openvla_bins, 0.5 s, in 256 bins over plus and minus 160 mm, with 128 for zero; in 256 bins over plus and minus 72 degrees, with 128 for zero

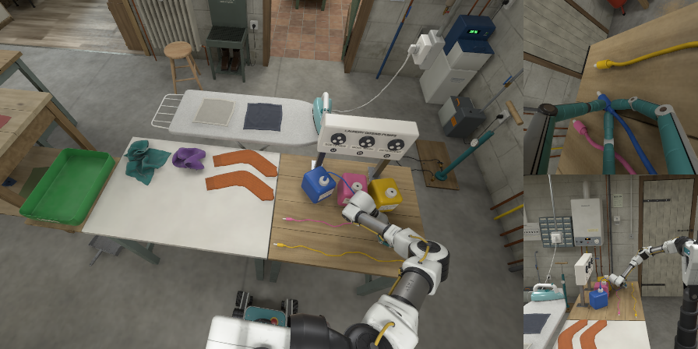R 625 317 1138, 67 69 25, -48 15 86, 10, tips 0 -15 199, 9 1 199, -9 2 199. Base. Camera 1146, 0 -53 -85

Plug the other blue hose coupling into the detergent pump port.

126 118 116 128 128 128 0 128 129 128 126 127 128 129 126 128 128 128 128
